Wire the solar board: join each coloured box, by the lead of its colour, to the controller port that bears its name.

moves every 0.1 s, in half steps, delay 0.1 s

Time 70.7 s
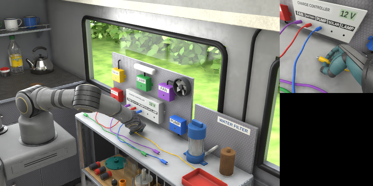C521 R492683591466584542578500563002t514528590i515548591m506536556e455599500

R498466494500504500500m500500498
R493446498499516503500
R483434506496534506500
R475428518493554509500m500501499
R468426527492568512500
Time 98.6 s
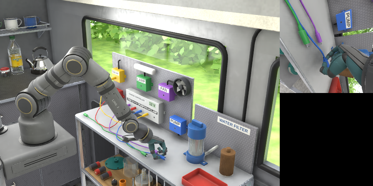C521 R521677528532588466569502572003t515527590i515548592m505536555e445570514

R477476552484428515500t501509496i502491495
R487478554482426514500t501511495i502490494e487550404
R501480558480424510500t501512495i501488493e503564424
R512484564482424509500t502513494i502487492e521568455
R520488569481424507500t502514493i501486491e538570481
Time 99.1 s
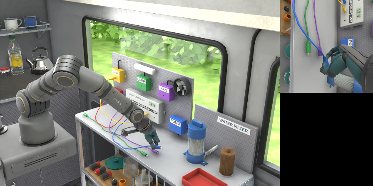C521 R517672539539588473525518595003t514527590i517548592m505537553e441575497

R527490571479424506500e548568507
R533494573478424504500
R536496572478426504500
R537498567480434503500
R536498559482442503500
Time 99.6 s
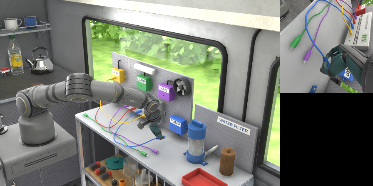C521 R523670554548587484471533590002t514528589i516548592m505537553e451589498

R529498547485454501500
R522500534489466500500
R512500521493480498500t503512495i502487492
Rt502507497i501491495m500501499
Rt502505498i501493496
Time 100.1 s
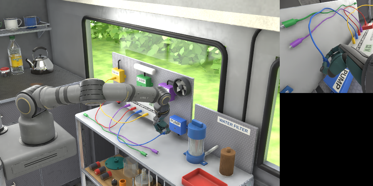C521 R528670564551586491444540572003t514528590i516548592m505537553e458597510

Rt501506498
hold
hold
R509496507501498502500
R517494515
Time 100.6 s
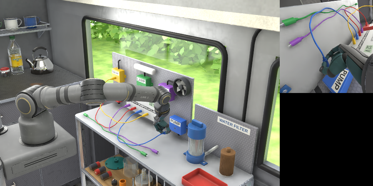C521 R529670564551585491443541571004t515527590i516548592m505538552e458597510

R524494523
R527496526
R525498520
R521500515
R515500511
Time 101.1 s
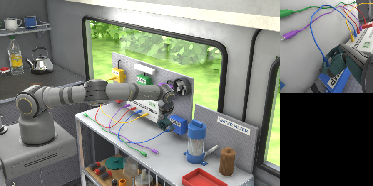C521 R533669568550586492442540571004t515527590i516548592m505538552e461600517

R513500510
hold
R506500504t501508497i501492496
Rt500510496i501491495
Rt501511495i502489493
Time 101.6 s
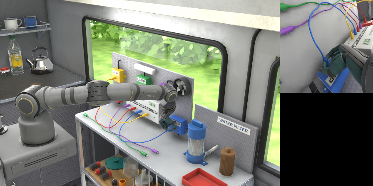C521 R535669570550586492442540571004t516527590i516548592m505538552e462602520

Rt501513494i503488492
Rt501514494i503487492
Rt501519490i504483487
R507500502t502519489i505482486
R510500505
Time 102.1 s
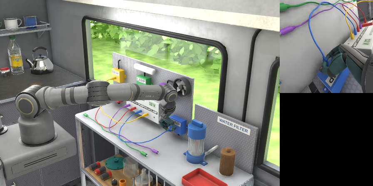C521 R535669570550586492442541571003t516528590i515548592m505538552e462602520

R514498508i504481486
R516498509
R519496510
R520498512
R517496511
